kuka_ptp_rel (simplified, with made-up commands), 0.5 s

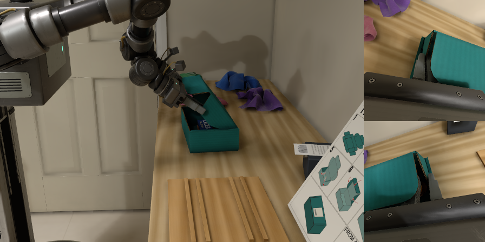R joints 111 -3 -128 119 -74 -49 39, 576 -75 143, 82 4 -57, 1 -100 -6, 18. L joints 114 -5 -137 125 -77 -46 56, 565 139 138, 81 9 -58, 15 -99 5, 2. Torso joints 690. Base. Camera 483 -1281 538, 3 94 -34, 100 -3 -1

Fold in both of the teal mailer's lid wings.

R: PTP_REL {A1 5.76, A2 23.21, A3 5.89, A4 6.36, A5 20.01, A6 12.04, A7 -20.92}
R: GRIP(31.5)
L: PTP_REL {A1 -0.02, A2 0.14, A3 -0.04, A4 0.01, A5 0.10, A6 -0.11, A7 -0.12}
L: GRIP(3.4)
